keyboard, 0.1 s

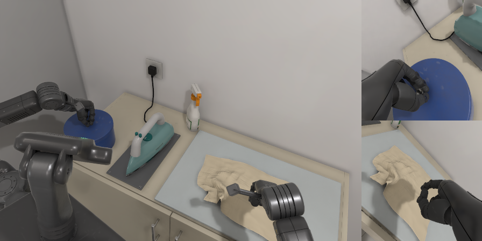R 246 695 391, -1 100 -5, 27 5 96, 0, tips 33 78 94, 28 110 122, 5 40 64, -10 38 59, -22 37 55. L -337 732 769, 5 100 -3, -43 0 -90, 4, tips 15 -38 124, 21 -51 125, 3 -63 124, -12 -52 121, -27 -54 109. Camera 836, 3 68 74, 100 -4 0

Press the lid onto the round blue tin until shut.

L> f2 x4
